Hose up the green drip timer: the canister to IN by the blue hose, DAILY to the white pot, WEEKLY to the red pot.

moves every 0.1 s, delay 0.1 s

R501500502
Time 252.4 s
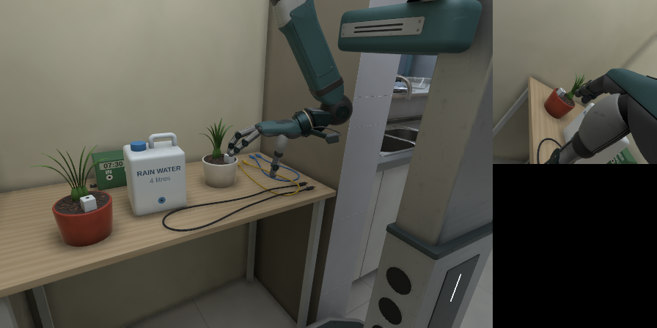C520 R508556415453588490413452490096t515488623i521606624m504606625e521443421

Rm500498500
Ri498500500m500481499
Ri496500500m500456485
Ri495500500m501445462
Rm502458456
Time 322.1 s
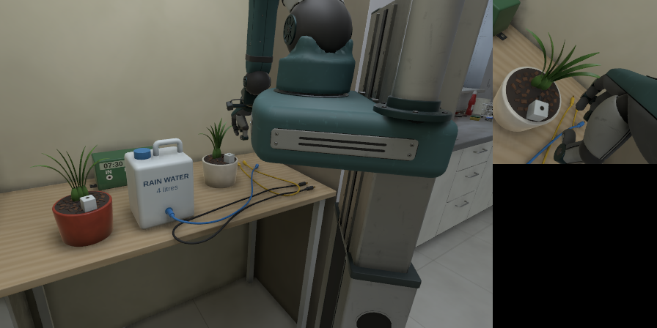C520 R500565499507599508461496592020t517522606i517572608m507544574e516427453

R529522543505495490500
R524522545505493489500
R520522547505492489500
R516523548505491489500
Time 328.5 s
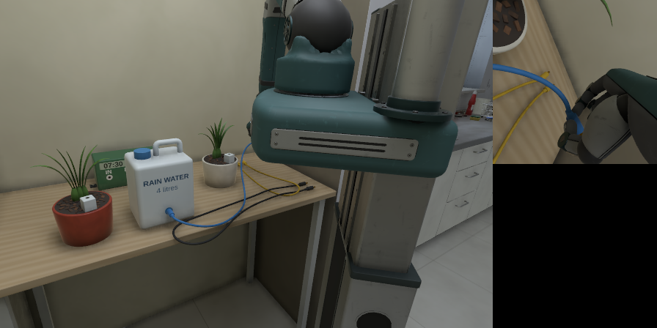C520 R518575529535589528438500579003t519534607i519558608m507545562e524443466

R479464462500491497500
R474467463500489496500
R469469465501487496500
R463473468501485496500
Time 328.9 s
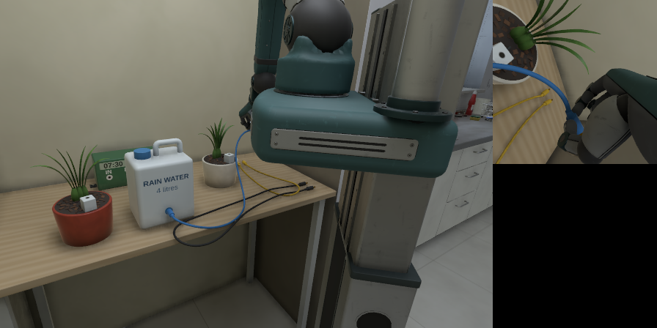C520 R510560514535588533429502570003t519534607i519558608m507545562e520427454

R459476470500484495500
R455481472499482495500
R452485475500482495500
R449489479500481496500
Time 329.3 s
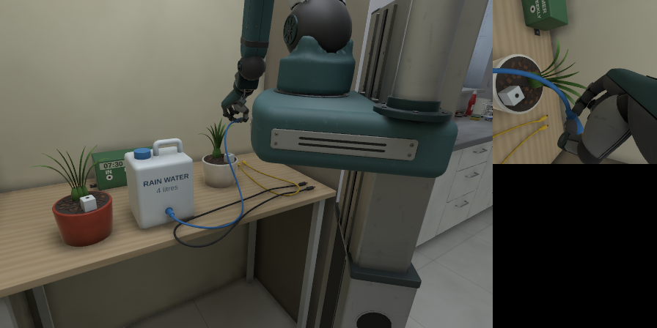C520 R495550501532585542415506552003t519534607i519558608m507545562e514417441

R447492482500481495500
R444497485500481495500
R443502489501482496500
R442509492500483496500
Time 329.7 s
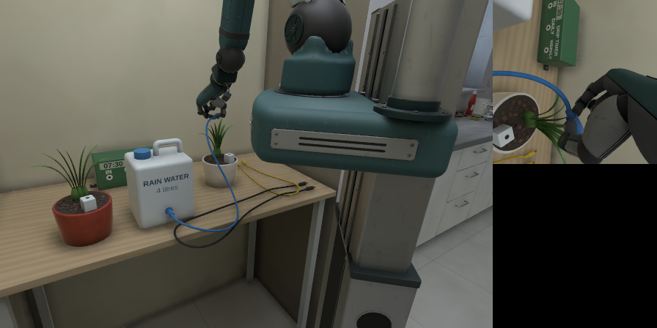C520 R474546493526582551405513528003t519533607i519558608m507545562e506415434

R442514494500484495500
R444520496499485495500
R445524497499486495500
R447526496498487495500
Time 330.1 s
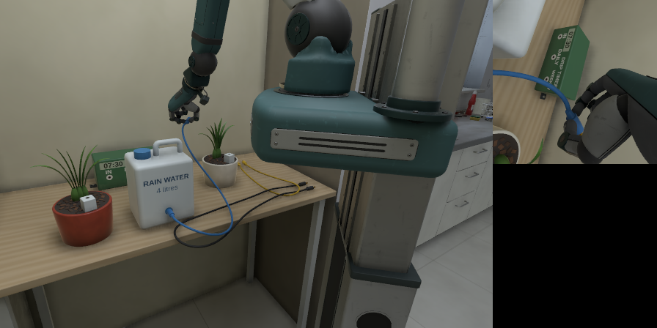C520 R452551491519581556402520505003t519533607i519558608m507545562e495421435

R448527494498488495500
R449528492498488495500
R449528490498488494500
R450527488497489494500
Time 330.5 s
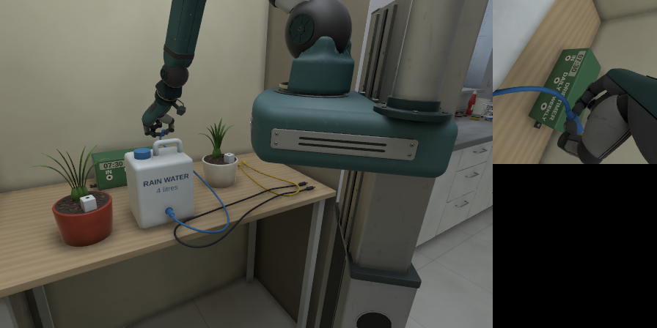C520 R431563488516580557405528488003t519533607i519558608m507545562e482434437

R450527485497489494500
R451526481498488494500
R452524478498488494500
R453523476497489494500
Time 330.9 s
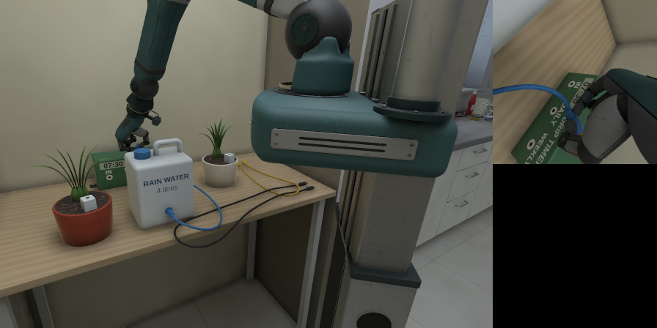C520 R411574482514581557411536471003t519533607i519558608m507545562e470448435

R455522475497489493500
R459520476498490494500
R465516478498491495500
R474512483499494497500
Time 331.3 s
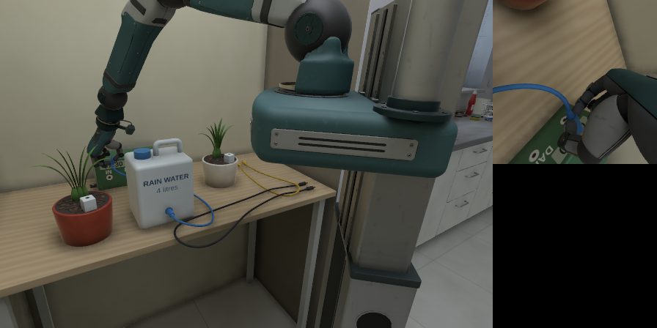C520 R393584472514582556421543457003t519533607i519558608m507545562e460463430

R481508488499496498500
R490504493
R496501497500499500500
hold
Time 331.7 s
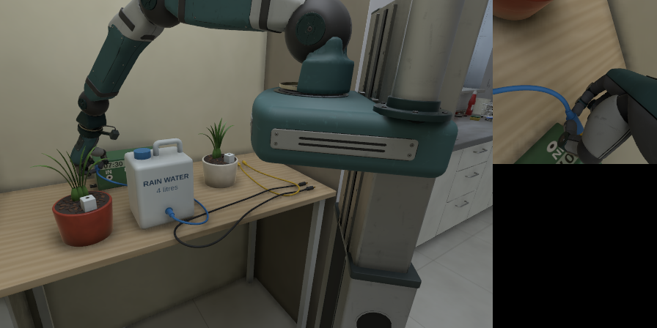C520 R385587467514582556426546451003t519533607i519558608m507545562e457471427

R500500499
hold
hold
R507511505500499498500
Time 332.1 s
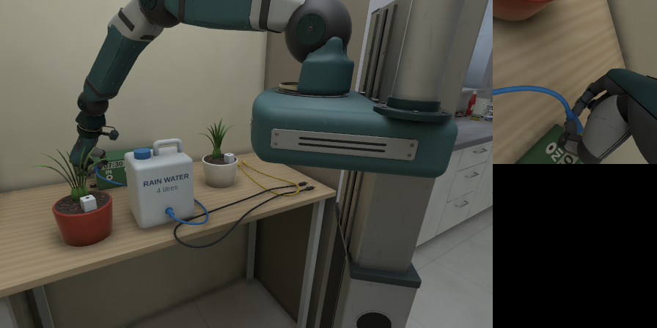C520 R385587466513582556426546451003t519533607i519558608m507545562e456471427

R513522509500498497500
R515529514501497497500
R512528516501498498500
R509522515
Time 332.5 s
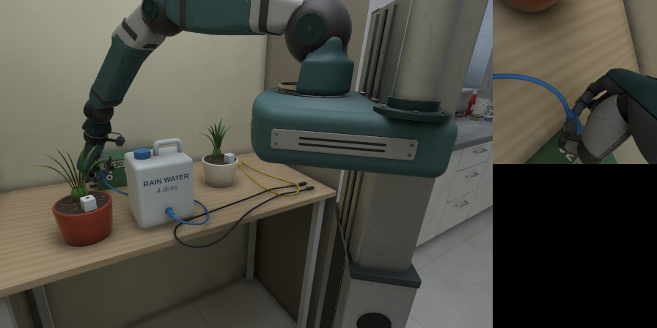C520 R389595470514581557429549449003t519533607i519558608m507545562e457476429

R505515512501500499500
R502507507
hold
hold
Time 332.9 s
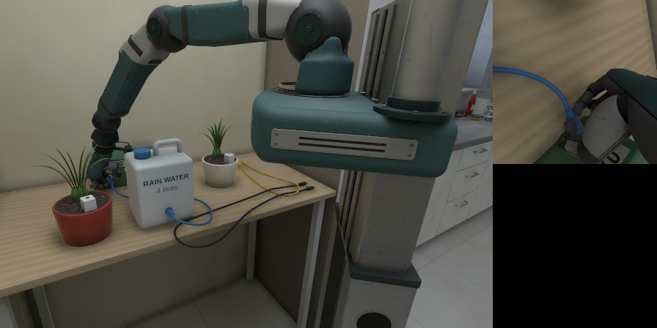C520 R391602475515580558430550449003t519533607i519558608m507545562e458484432

R500500500500500500500
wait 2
R499500501
R498500503
R497500504
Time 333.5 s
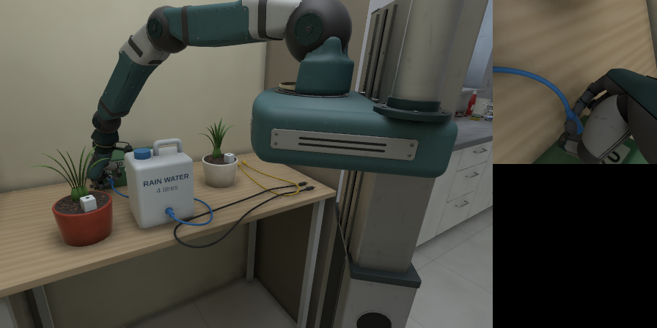C520 R391602475515580558430550449003t519533607i519558608m507545562e458484432

R497500505
R497500505500501500500
R497499505
R498500504500500500500
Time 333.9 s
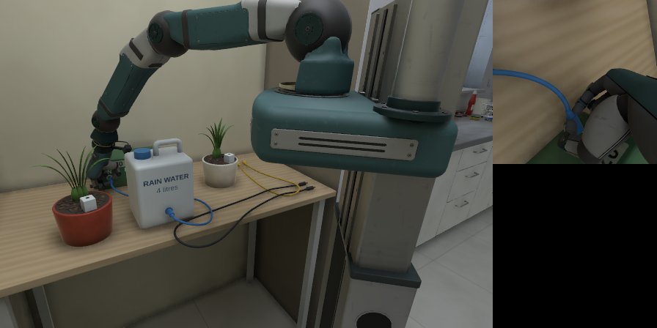C520 R389602477516580558430550449003t519533607i519558608m507545562e458487432

R497499505
R498499504
Rt499518489
hold
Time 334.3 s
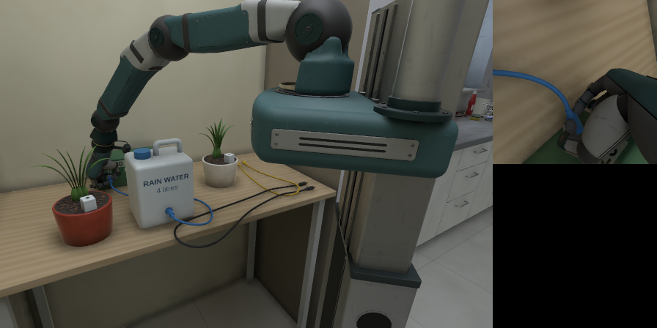C520 R389602478516580558430551449003t520534607i519558608m507545562e458488433

hold
R497498504t500522485i504478483
R496498506t500523484i504478482
R496498508t501525483i505475481
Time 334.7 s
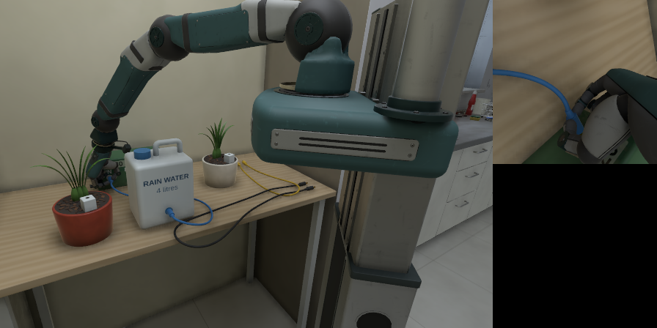C520 R389602478516580558430551449003t520534607i519558608m507545562e458489433

R496497508501499501500
R495496510
R495496511
R495496511
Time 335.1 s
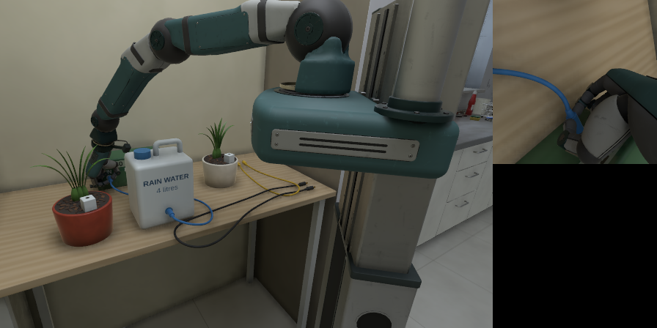C520 R388602479515580559431551449002t521534606i519558608m507545562e459490433

R496496509500501500500
R497495509
R497495510
R497495510
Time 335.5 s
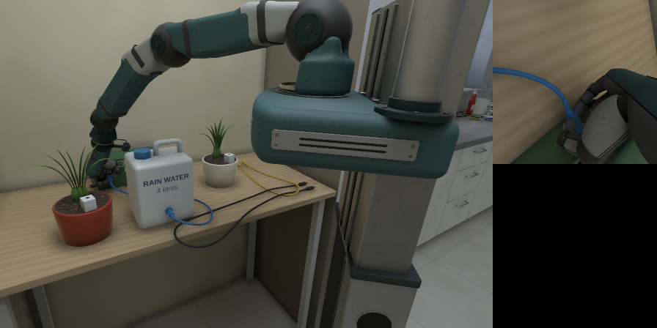C520 R388602480516580558431551449002t521535606i519558609m507545562e459492433

R497495510
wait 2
R499497505500501501500
R500499500
R501500498
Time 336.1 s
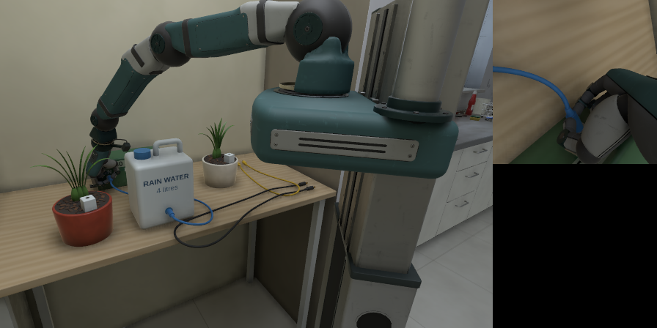C520 R388602481516580558431551449002t521535606i519559609m507545562e459492433

R502500496500500500500
hold
R501500497
hold
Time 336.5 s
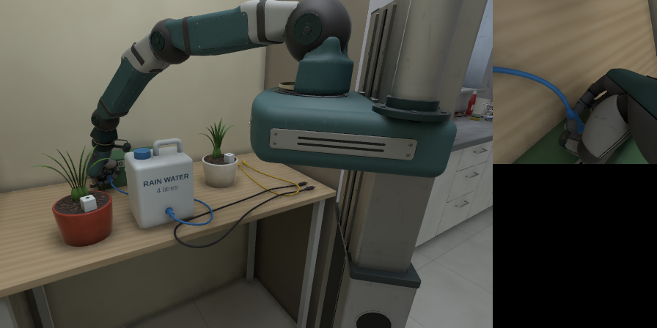C520 R388602480516580558431551449001t519535606i518559610m507545562e459490433

hold
R500499500t502524483i506474479 B500500500
hold
hold
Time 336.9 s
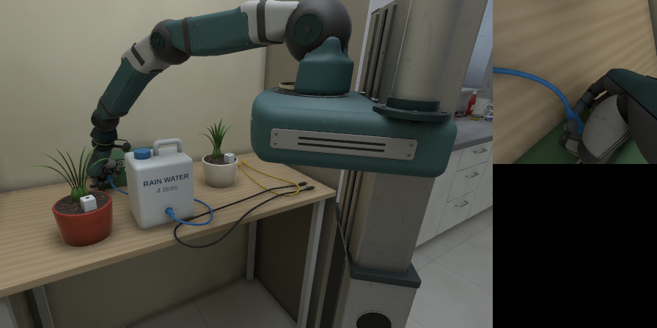C520 R388602480516580558431551449001t519535606i518558610m507545562e459490433

hold
R501500498t501516491i503483489
R501500496t500503499i500496499
Rt500498500i500501500
R501499496500499499500t500496500i499504500
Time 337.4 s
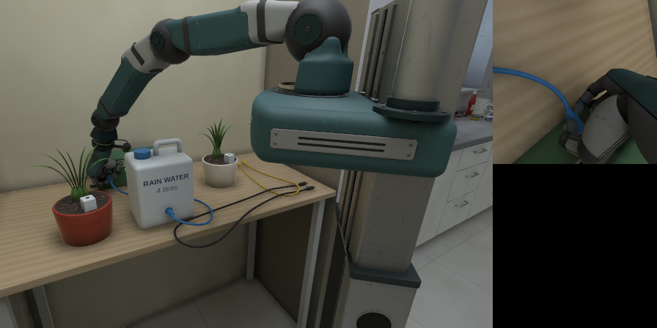C520 R388602480516580558430551449002t519535607i519558610m507545562e459490433

R500493491500498499500t499492499i499509498m500499502
R499485485500498499500t499489500i499512498m500499506
R499482482500497500500t498494499i499507498m500499508
R501485482t499498500i500502499m500499507
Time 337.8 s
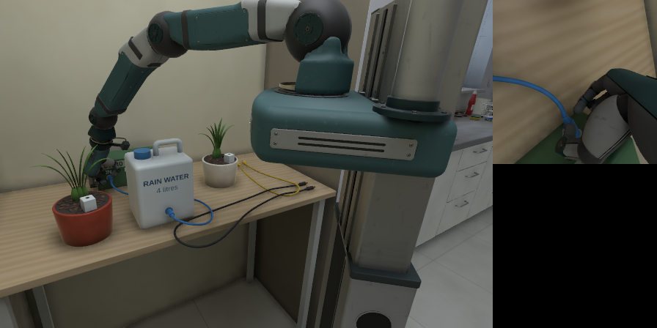C520 R388599476515580558432551448014t518527607i517567609m507544565e458485432

R501491488t499501500m500500506
R500496496
Rt500501500
hold
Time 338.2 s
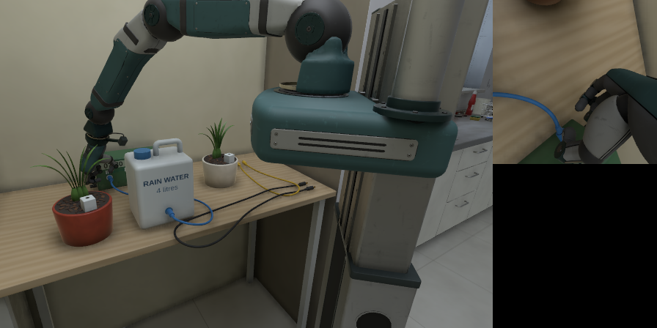C520 R388595471514580558433551446017t517525606i517569608m507543573e457478430

hold
R500495500e500496500
R500487500e500488500
R500478500500499500500e500479500
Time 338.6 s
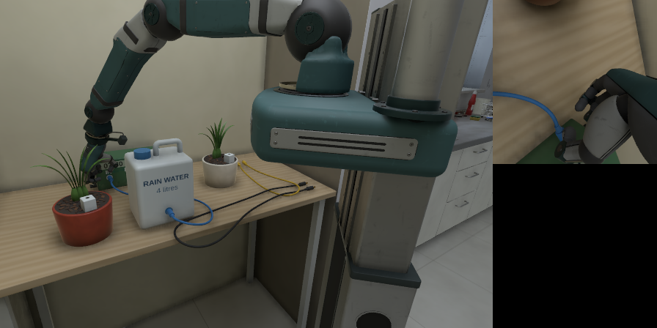C520 R388593472514580558433551446016t517525606i517569608m507544574e457478430

R500476500e500477500
R500478500e500479500
R501482500e499482500
R500481500e500481500
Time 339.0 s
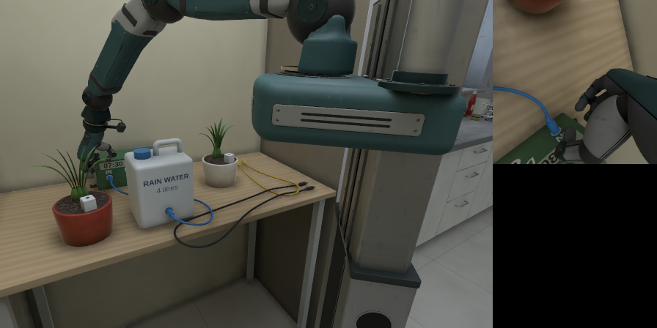C520 R388584472514580559434551446016t517525606i517569608m507544574e457468430

R500482500e500482500
R500486500e499486500
hold
hold
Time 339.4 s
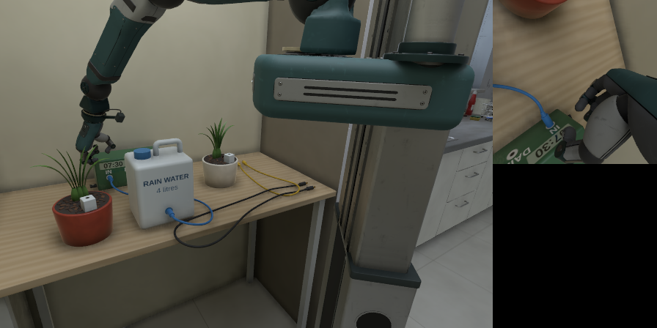C520 R388577472514580559434551446016t517525606i517569608m507544574e457461430

hold
hold
hold
R512498503499505501500
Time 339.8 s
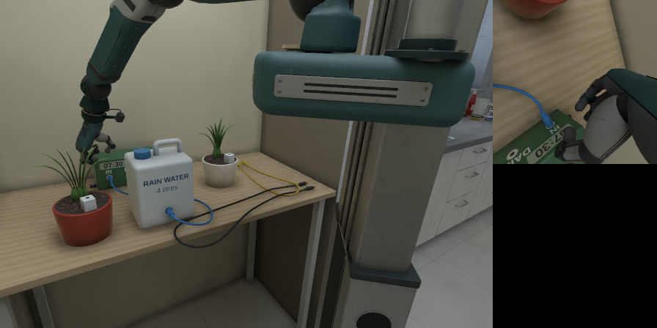C520 R388577472514580559434551446016t517525606i517569608m507544574e457461430

R525497507499509503500
R539495509499513504500
R547493509498516504500
R552492509498518505500
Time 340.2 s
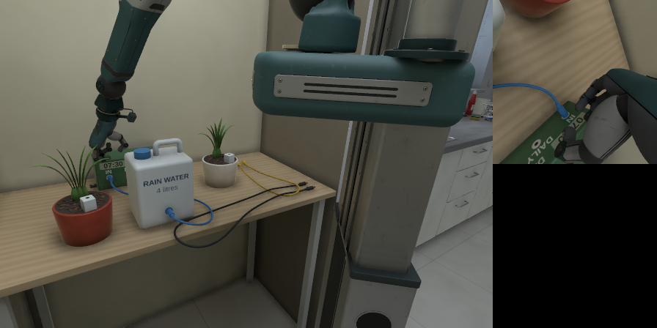C520 R400576475519581555424548455016t517525606i517569608m507544574e459453433

R553492509498518505500
R553493509498518505500
R553494509498518505500
R553494508498519505500
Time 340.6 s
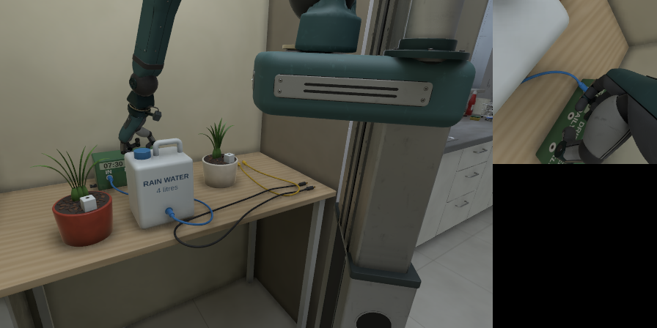C520 R422573478526584547412540476016t517525606i517569608m507544574e467440438

R553495507499519505500
R553496506499518505500
R553497505500518505500
R553499504500518506500
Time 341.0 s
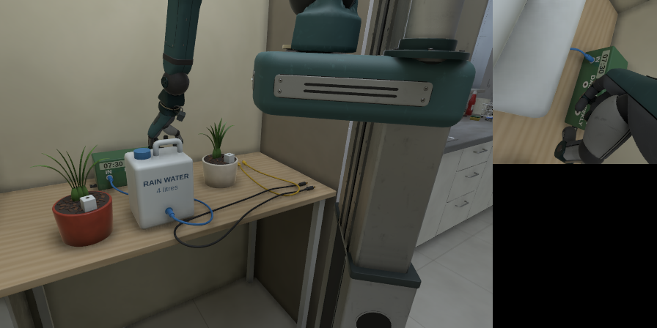C520 R443571481530588537405533500016t517525606i517569608m507544574e475432444

R555501502500519506500
R556502500501518506500
R556503499501518505500
R556506499502518505500
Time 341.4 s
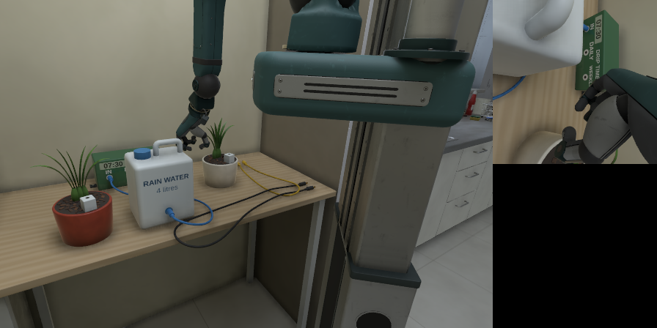C520 R466572482531590530406524526016t517525606i517569608m507544574e484429451

R554508499502518505500
R552510500502518505500
R551511501502518505500
R550513502502519505500
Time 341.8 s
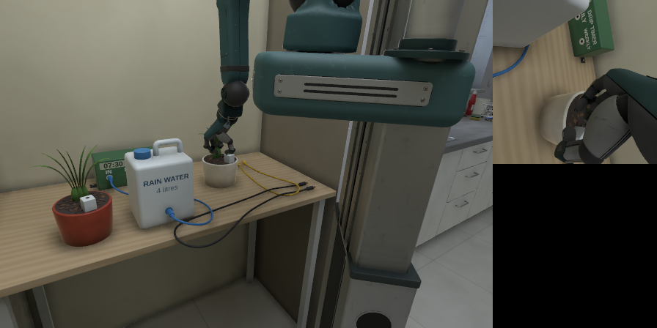C520 R487575482531592523415516550016t517525606i517569608m507544574e494432459

R547514503502518504500
R545516505503518504500
R544519506503518504500
R543524507503519505500
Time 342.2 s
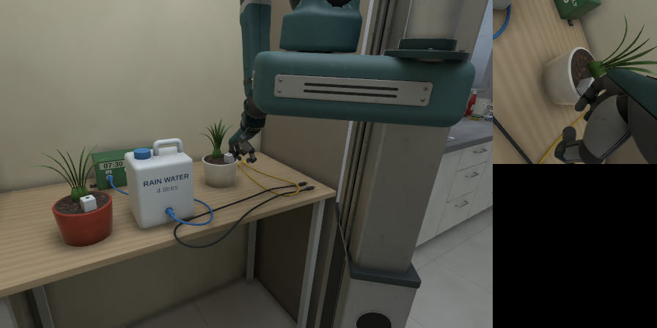C520 R506582484529594518430508571016t517525606i517569608m507544574e507440469

R541529508504518504500
R535533507503515503500
R526535505503511502500
R514531503502506501500
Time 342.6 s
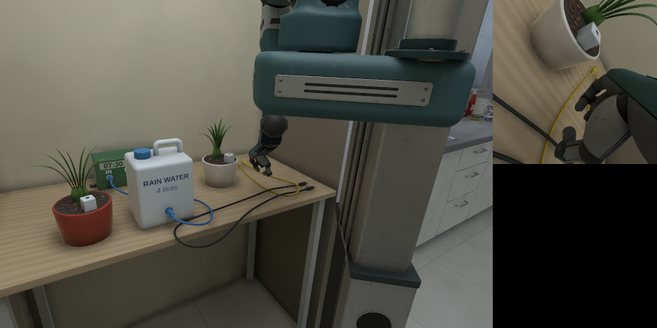C520 R521594487527595514449502586016t517525606i517569608m507544574e520454476

R506524501
R501513500
hold
hold
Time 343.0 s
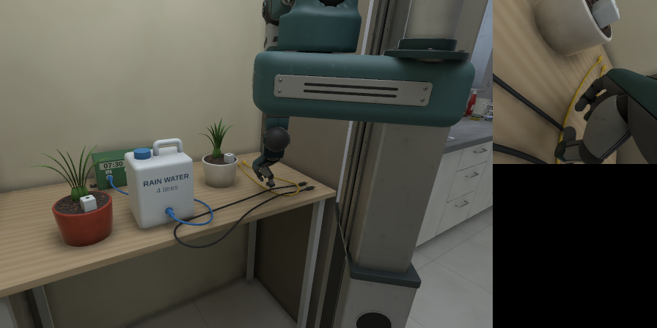C520 R523603488527595515452500588016t517525606i517569608m507544574e523465477

hold
R501512501t500504500i500495500
R502524501500501500500
R502525501t500504500
R501517501i500498500
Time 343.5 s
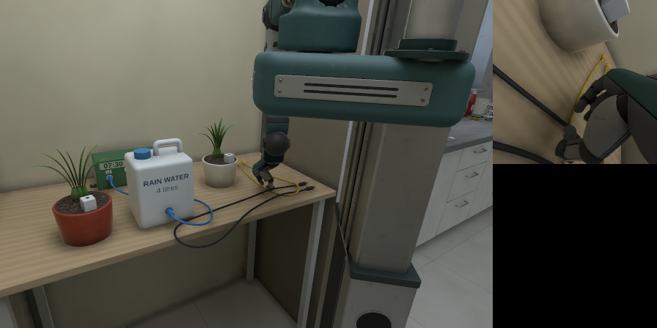C520 R523608488527595515452500588012t517528607i517566608m507544574e524470477

R500509500t500500499i500498499
Rt501507497i502491496m500500498
Rt500501499i500497499m499500500
Rt501507497i501493497m500500498
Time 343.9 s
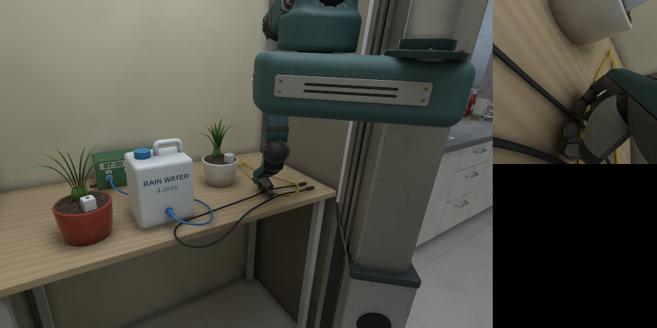C520 R524612488527595515452500588007t517531605i518562607m507544573e524475477

Rt500501502i500498503m500500502
R500500500t500502502i500498502
Rt500501502i500498502
Rt500503501i500496501
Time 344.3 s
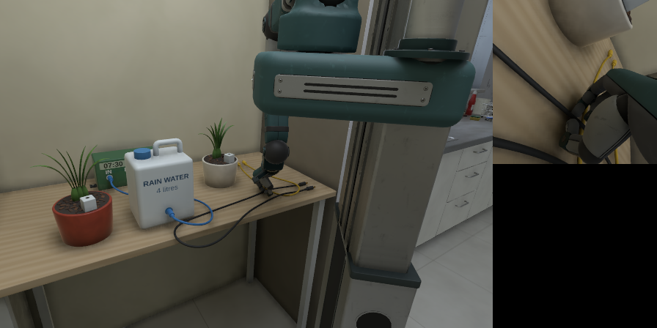C520 R524612488527595515452500588000t518535606i519556607m507543574e524475477

Rt500504500
Rt500504500i501495500
Rt500505499i501495499
Rt500501499i500498499
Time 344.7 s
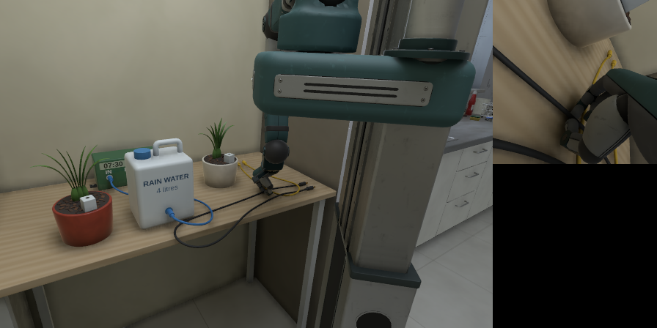C520 R523612488527595515452500588000t518537607i519554608m507544574e524475477

Rt500505497i501495497m500500498
Rt501509495i502492495m500500497
Rt501510495i502491495m500500497
Rm500500497
